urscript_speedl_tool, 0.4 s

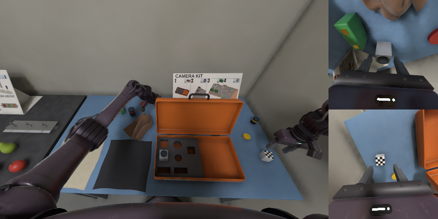R 527 539 226, 0 100 0, -97 0 26, 58. L -24 605 557, 37 87 33, -65 -1 76, 62. Base. Head 0 49. Camera 662, 0 75 66, 100 0 0

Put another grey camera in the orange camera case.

speedl(in_tool([0.000, 0.000, 0.000, 0.00, 0.00, 0.00]), a=5) # right
rq_move(119) # right
speedl(in_tool([0.010, -0.001, 0.033, 0.00, 0.00, 0.00]), a=5) # left
rq_move(110) # left
set_base([0.000, 0.000, 0.000])
set_head([0.00, 0.00])
